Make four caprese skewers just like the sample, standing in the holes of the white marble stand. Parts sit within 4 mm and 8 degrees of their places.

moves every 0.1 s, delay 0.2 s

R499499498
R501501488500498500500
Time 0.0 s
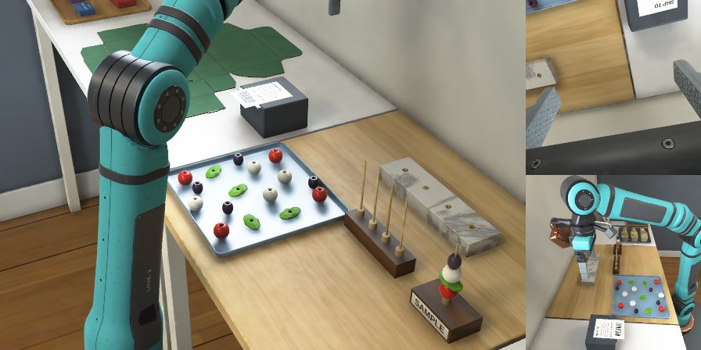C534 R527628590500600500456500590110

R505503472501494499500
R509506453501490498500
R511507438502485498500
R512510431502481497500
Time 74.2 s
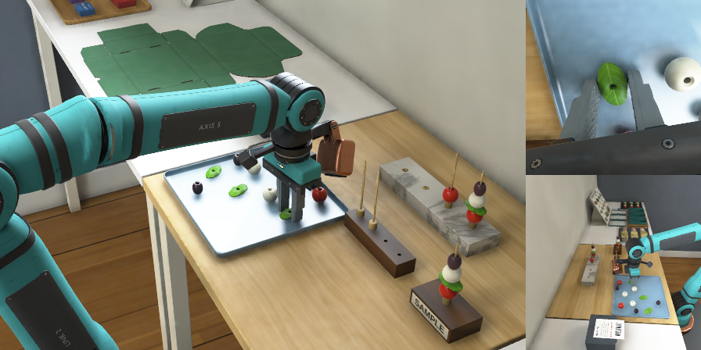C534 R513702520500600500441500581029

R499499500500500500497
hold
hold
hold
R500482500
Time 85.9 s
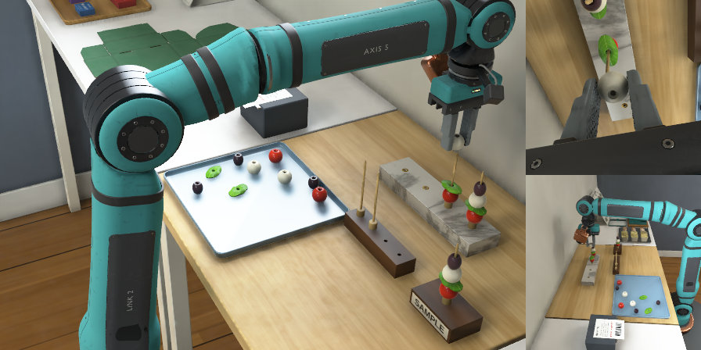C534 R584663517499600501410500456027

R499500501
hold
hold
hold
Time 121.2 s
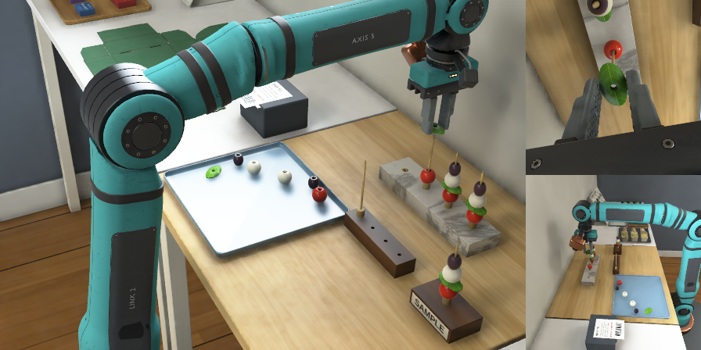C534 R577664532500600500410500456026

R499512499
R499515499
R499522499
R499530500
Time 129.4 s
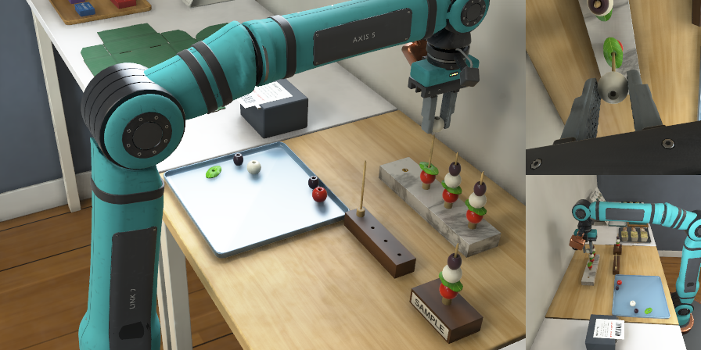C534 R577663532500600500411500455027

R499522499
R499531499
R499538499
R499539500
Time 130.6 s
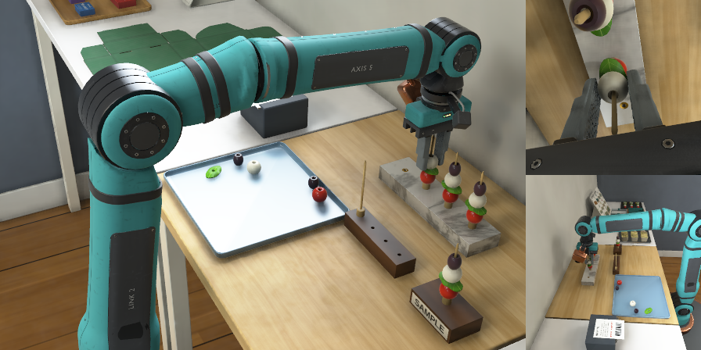C534 R577683532500600500411500455027

hold
hold
hold
hold
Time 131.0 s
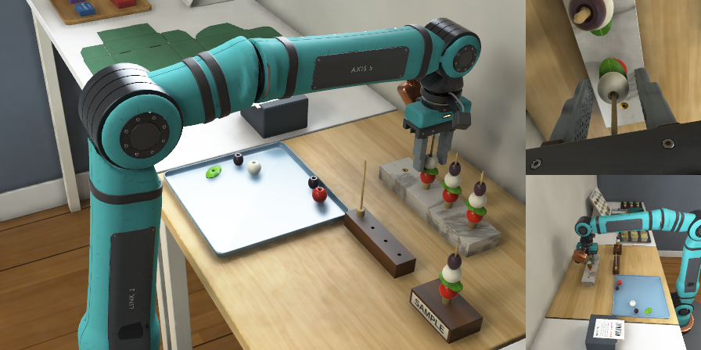C534 R577684532500600500411500455041

hold
R499482499
R498466499
R495450500
R489447503
R474456508
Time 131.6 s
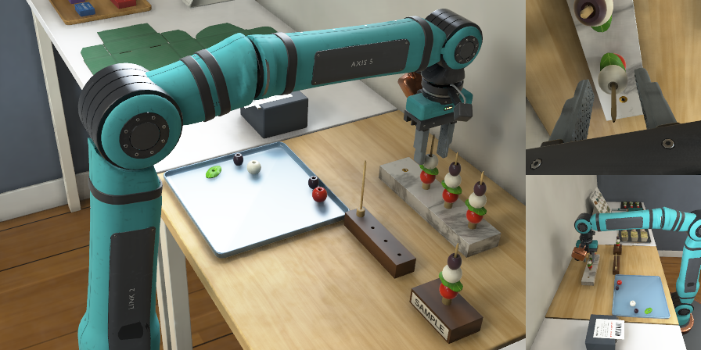C534 R577675532500600500411500455041

R458470513500500500497
R443488517500500500496
R437502519500500500497
R434512520
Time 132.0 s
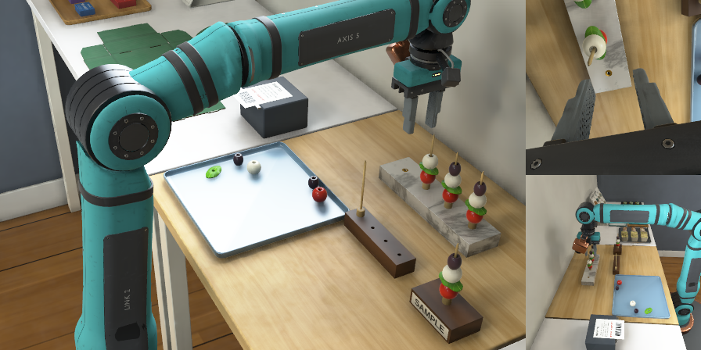C534 R566664536500600500411500455037

R434518520
R435521519
R435523519
R436524519
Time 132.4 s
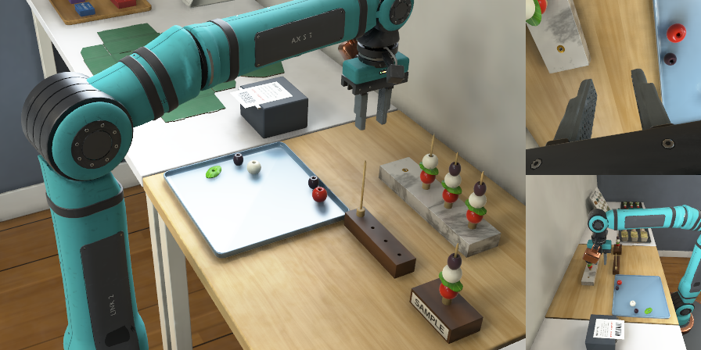C534 R544669543500600500411500455035

R436525520
R436526519
R436526519
R436526519
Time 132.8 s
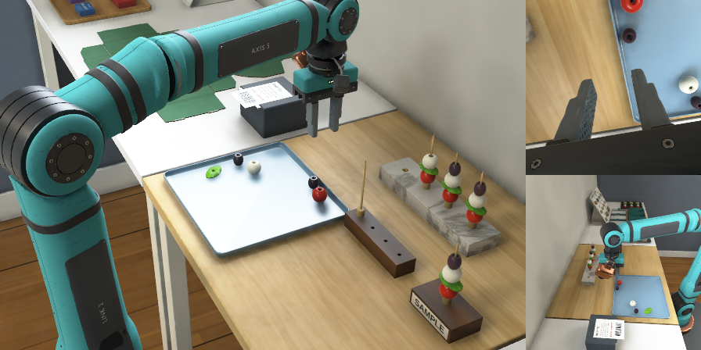C534 R524677550500600500411500455035

R436525519
R437524519
R440522518
R449517515
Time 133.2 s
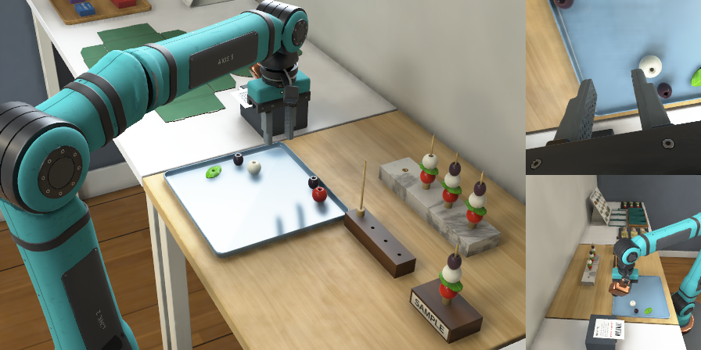C534 R503686557501600500411500455035

R461512512
R476507507
hold
hold
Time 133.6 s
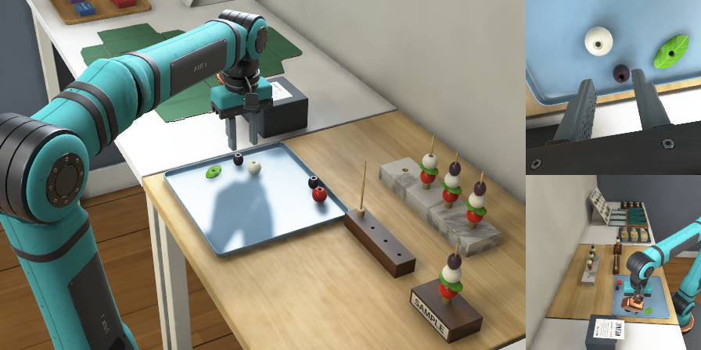C534 R489691562500600500411500455035

hold
hold
R500510500
R500521500500500500497
R500528500
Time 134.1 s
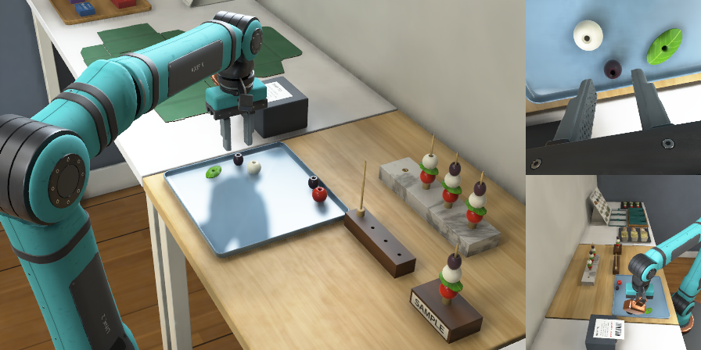C534 R488691562500600500411500455035

R500526500500500500497
R499517499
R499509499500500500497
R499502499
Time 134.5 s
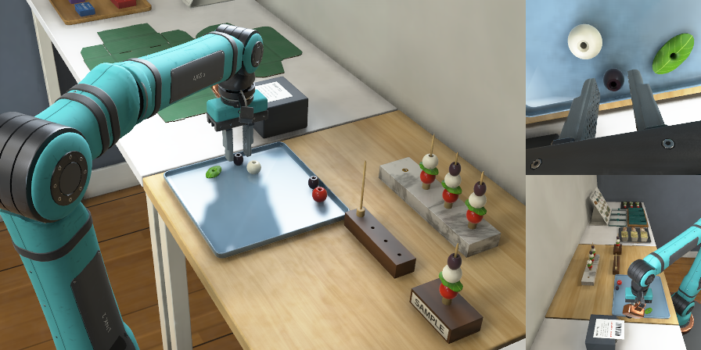C534 R488700562500600500411500455029

hold
R500499499500500500497
hold
R500499499500500500497
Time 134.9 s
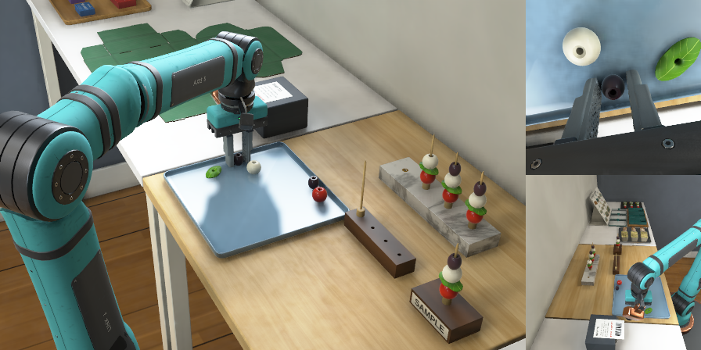C534 R488702562500600500411500455023

hold
R499499499501500499497
hold
hold
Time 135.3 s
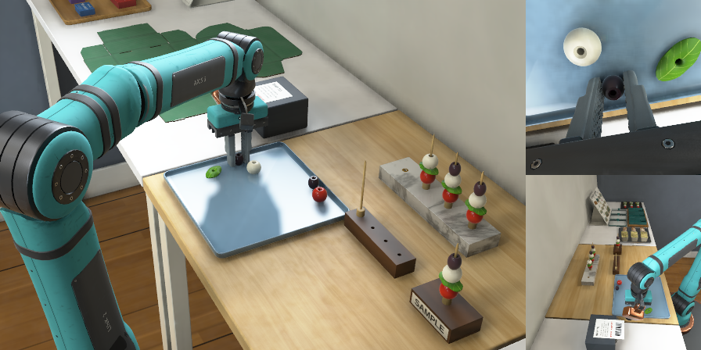C534 R488702562500600500411499455020

R499499499500500500500
hold
hold
R501485499
R505471498
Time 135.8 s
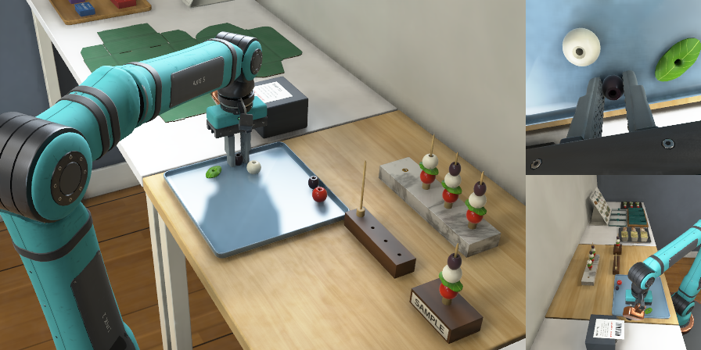C534 R488702562500600500411500455020

R519459493
R534457488
R548460484
R556464481
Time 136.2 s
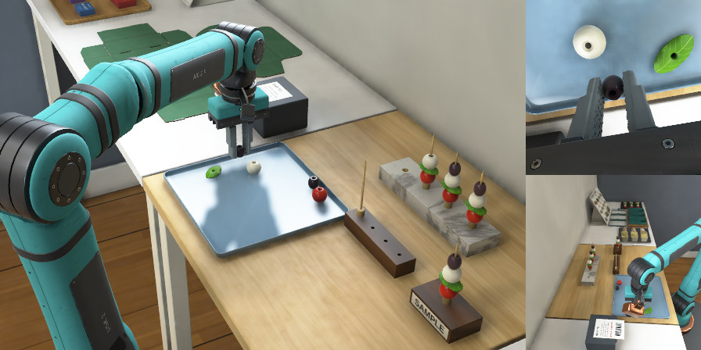C534 R491693561500600500411500455020

R560467480
R563470479
R564472479
R565474478
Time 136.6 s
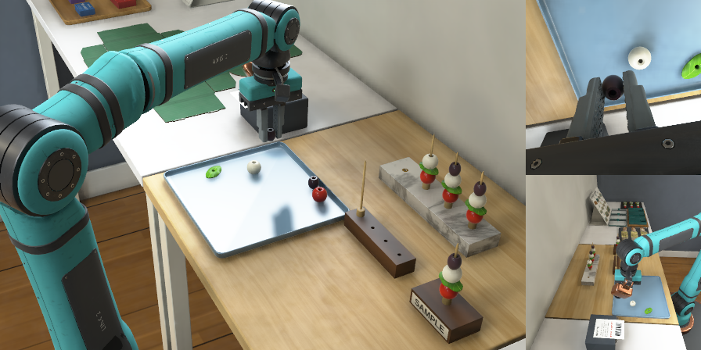C534 R509681555500600501411500455020

R566476478
R566477477
R567479478
R567481477
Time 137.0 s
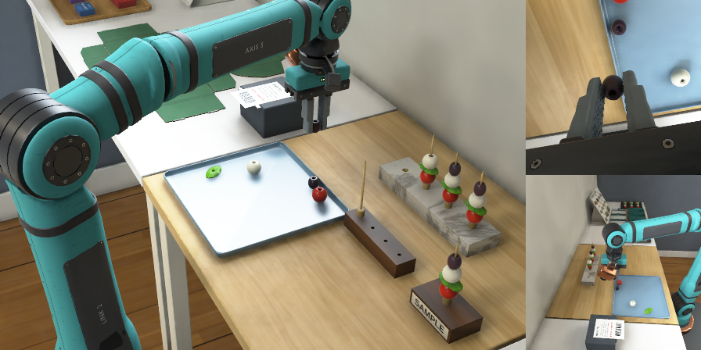C534 R530673548500600501411500455020

R567483478
R567485477
R566487478
R564490479
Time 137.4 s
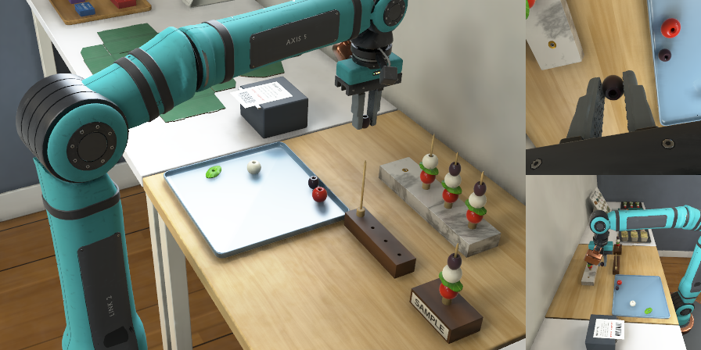C534 R552666540500600501411500455020

R554493482
R542496485
R524498491
hold
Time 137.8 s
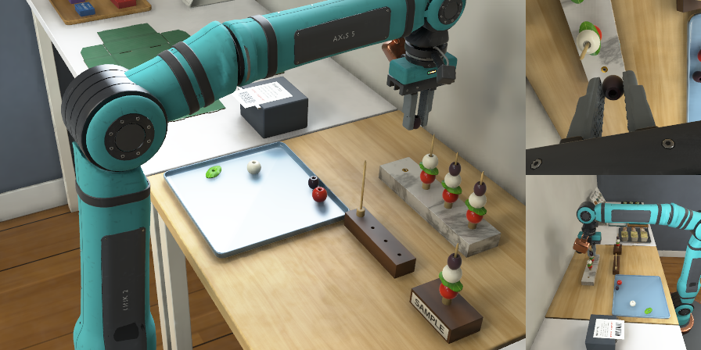C534 R573663533500600501411500455020

hold
hold
R500503499
R500507499
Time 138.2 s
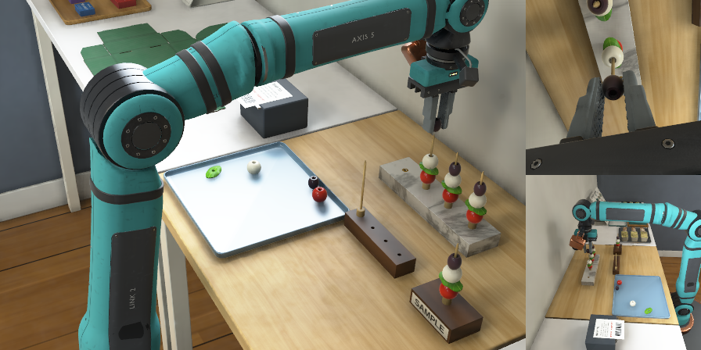C534 R577663532500600500411500455020

R500511499
R499513500
R499520500
R499526500
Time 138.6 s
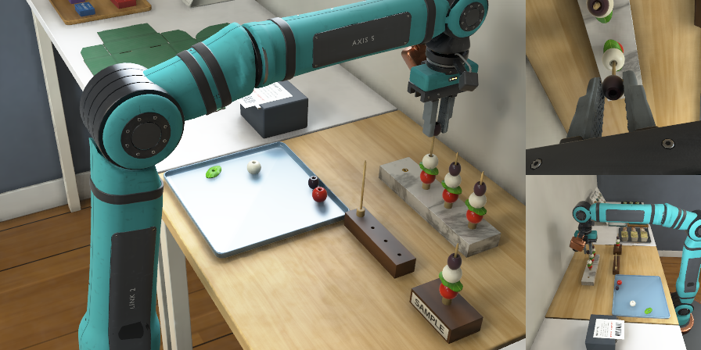C534 R577667532500600500411500455020

R499527499
R499524499
R499514499
hold
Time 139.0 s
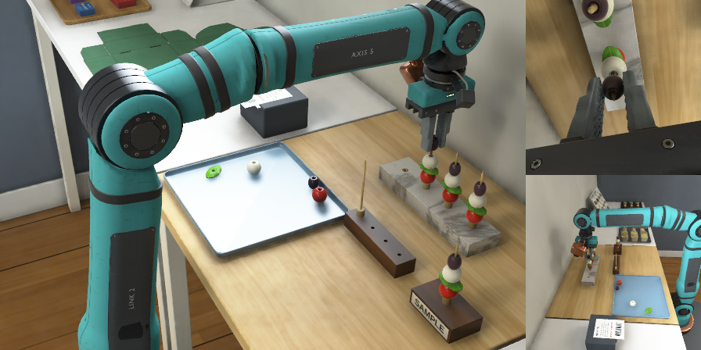C534 R577675532500600500411500455020

hold
hold
R499499500500500500513
hold
hold
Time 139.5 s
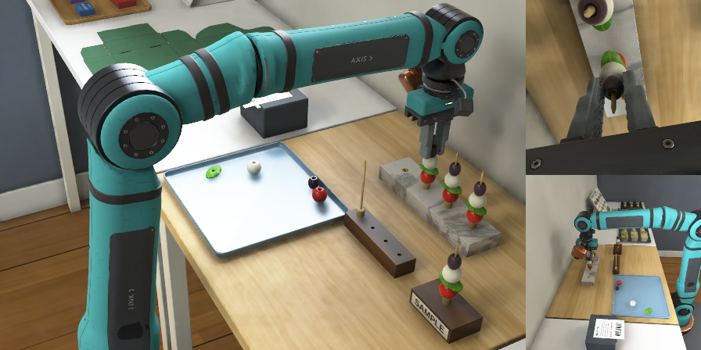C534 R577677532500600500411500455020

R499499499
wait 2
R498484499
R497470498500500500497
R491456494
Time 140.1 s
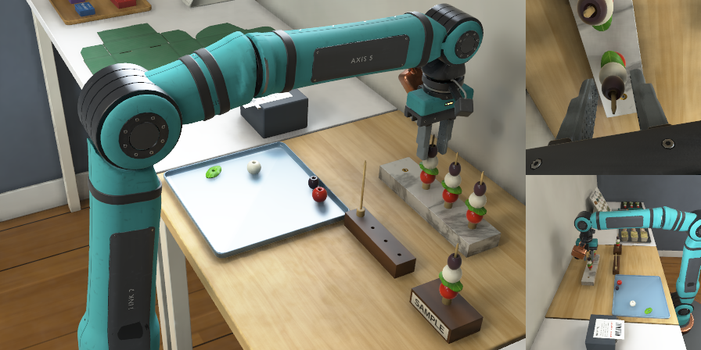C534 R577677532500600500411500455033

R484454489500500500497
R471464481
R460478474500500500497
R451493468
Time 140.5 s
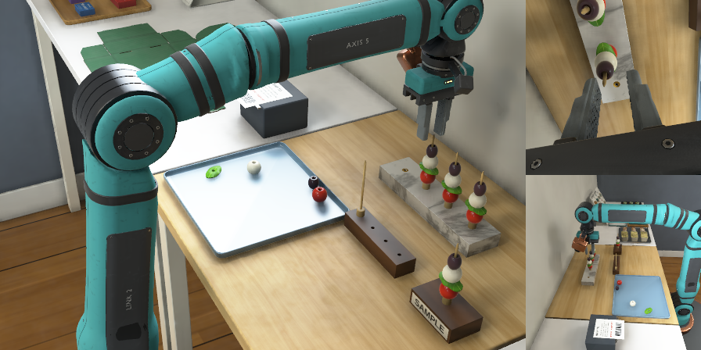C534 R573663529500600500411500455027

R448501466
R448505466
R450505468
R458504473
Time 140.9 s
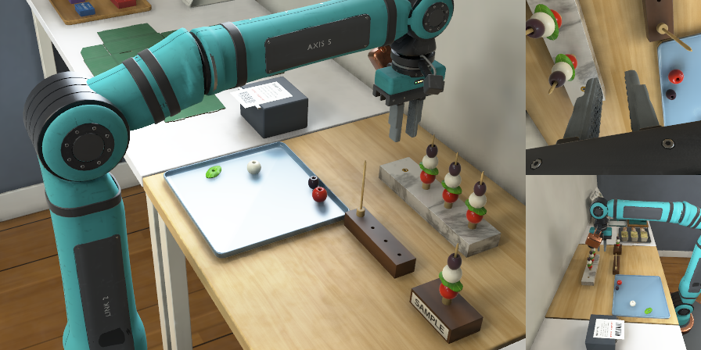C534 R556662519500600500411500455024

R467502479
R481501487
hold
R497499498
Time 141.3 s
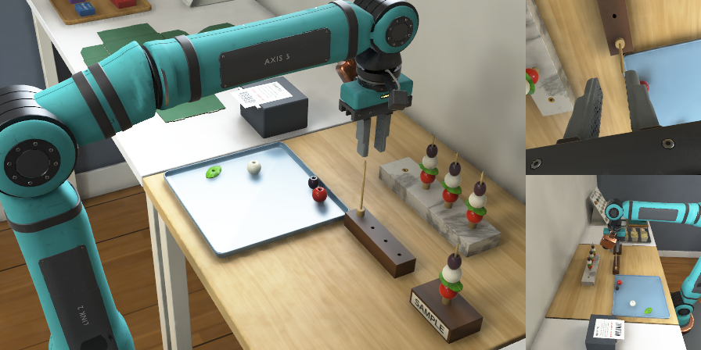C534 R544663511500600500411500455024

hold
hold
R499509499
R499521499
R499532499
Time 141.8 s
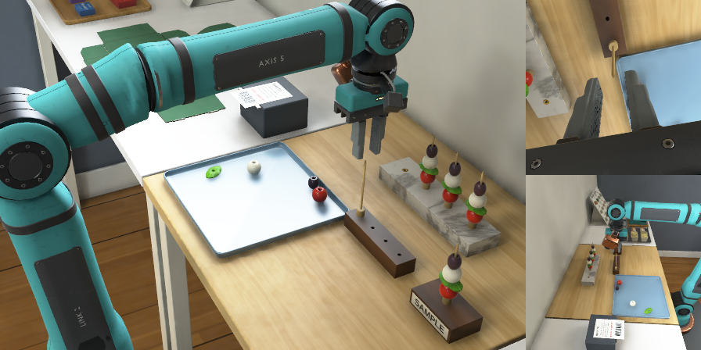C534 R544664511500600500411500455024

R499536499
R499532499
R499526500
R499515500
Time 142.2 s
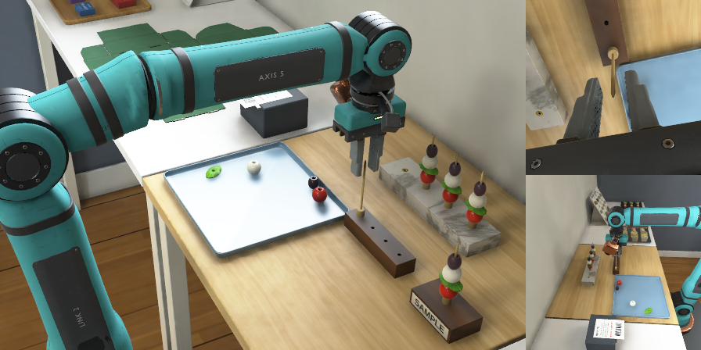C534 R544675511500600500411500455024

R499507500
hold
hold
R499499499500501500476
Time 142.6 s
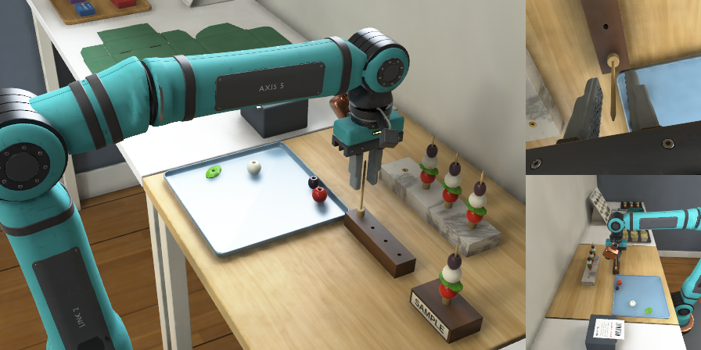C534 R544679511500600500411500455024

hold
hold
hold
hold
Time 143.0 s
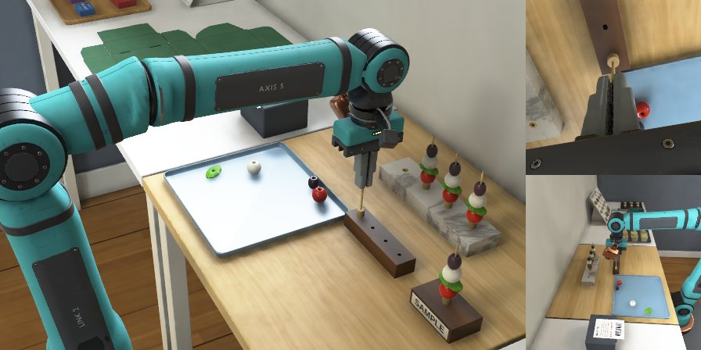C534 R544679511500600500410500456003

hold
R499486500
R500474501
R506470510
R514476520
R524486535
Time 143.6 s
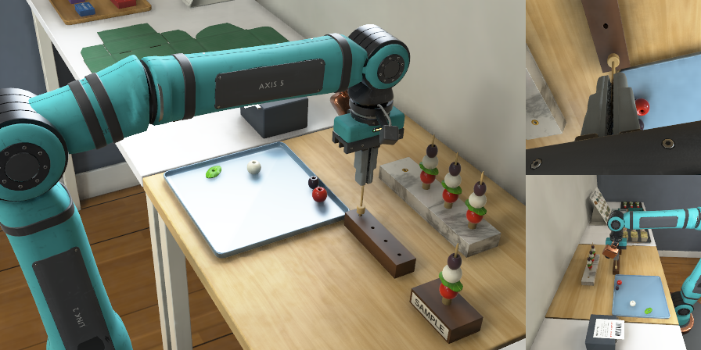C534 R544674511500600500410500456003

R532492546
R536497553
R537499556
R536501555
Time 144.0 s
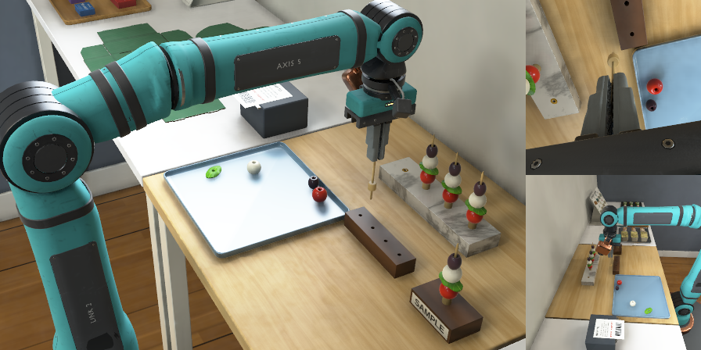C534 R552670522500600499410500456003

R534501552
R529501542
R522500532
R513499518
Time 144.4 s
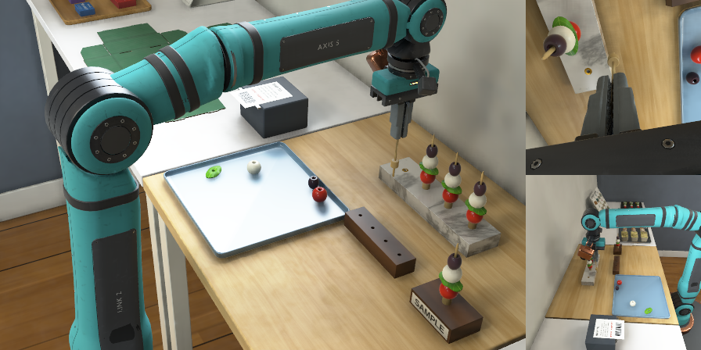C534 R565670540500600499410499456003

hold
hold
R499499500
hold
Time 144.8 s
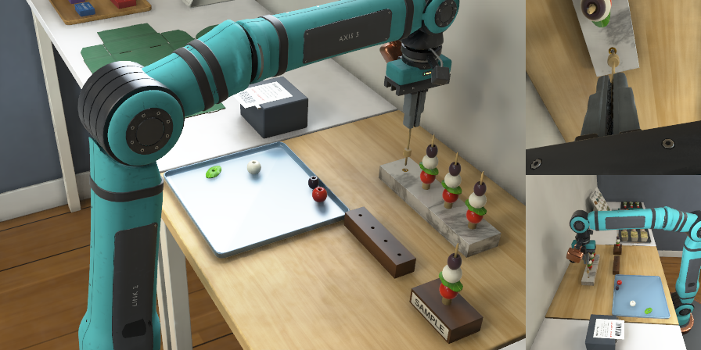C534 R570670546500600500410500456003

hold
R499502499
R500505499
R500508499
R500510500
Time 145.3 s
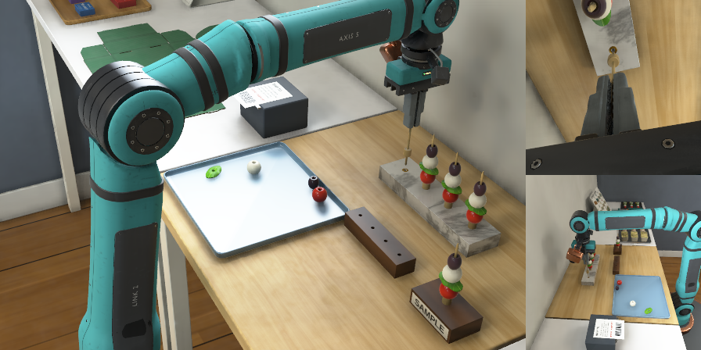C534 R570671546500600500410500456003

R499511500
R499512500
R499514499
R499515499
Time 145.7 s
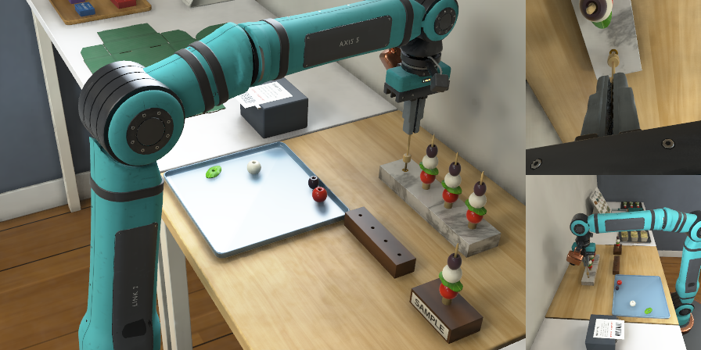C534 R570675547500600500410500456003

R499512499
hold
hold
R499500499500499500500
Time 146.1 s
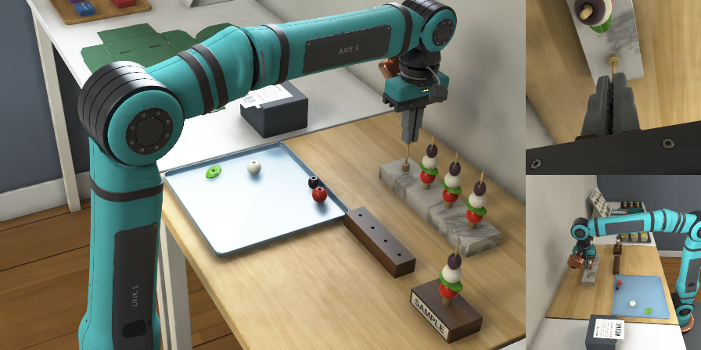C534 R570679546500600500410500456003

hold
hold
hold
R499500499500500500519
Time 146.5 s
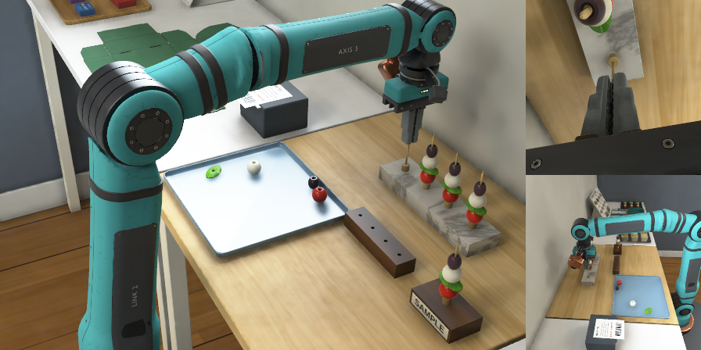C534 R570679546500600500411500455003

hold
hold
hold
hold
hold
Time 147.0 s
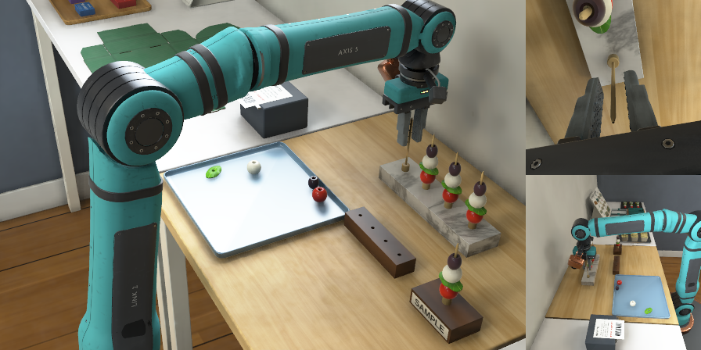C534 R570679546500600500411500455022

R500483500
R500467500
R499453500499496499500
R498451499498492499500
R494463497497488498500
R488479494497486498500
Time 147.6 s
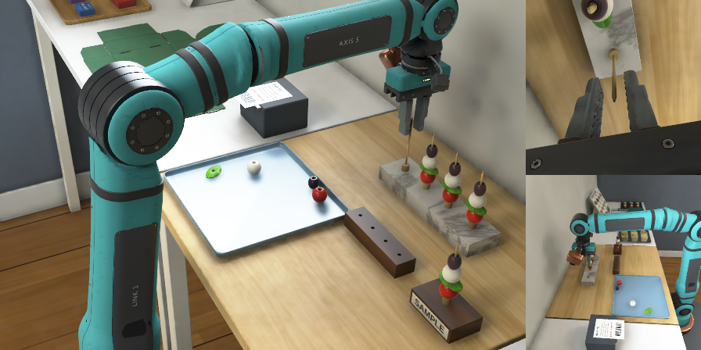C534 R570669547500600500411500454022

R476499490496479497500
R465515486495473496514
R459524484494467494500
R457529483495464493500
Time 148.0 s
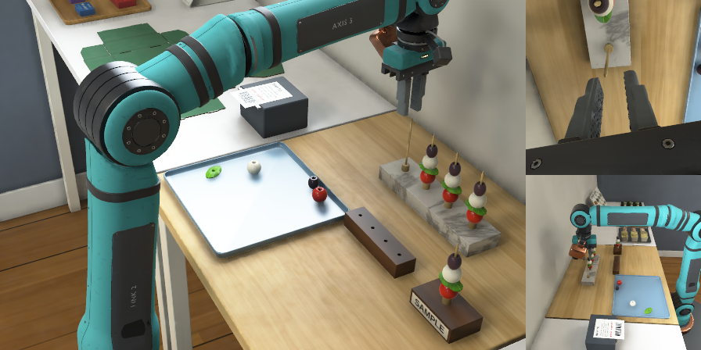C534 R565664545503600496422500438024

R458530483495462492500
R459531484496462492500
R458531484497462492500
R457532483498463492500
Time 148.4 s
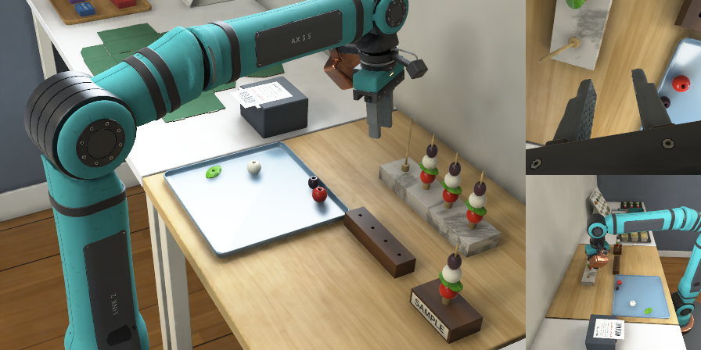C534 R551673540514599493453500412036

R454532481499465492500
R453532481499468492500
R459527484500477494500
R468520488500486497500
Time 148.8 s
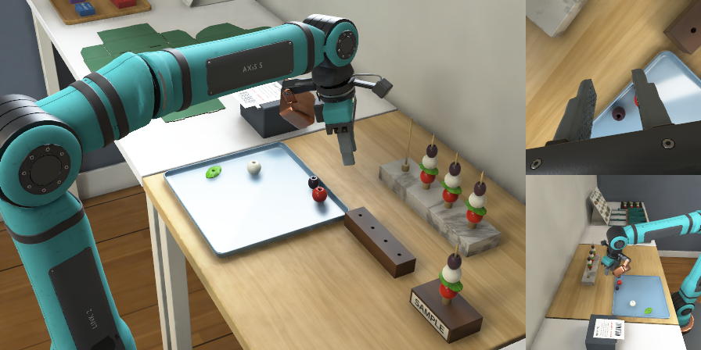C534 R537684535525597498494500400036

R481511493500494499500
hold
hold
hold
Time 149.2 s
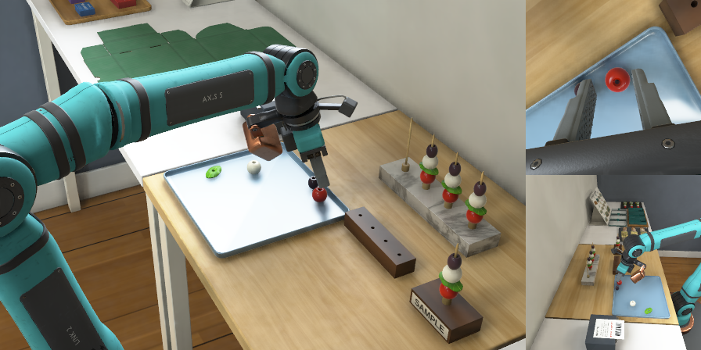C534 R527691531529596503511499401036

R498510498501500500500
R498521498
R498528498
R498526499
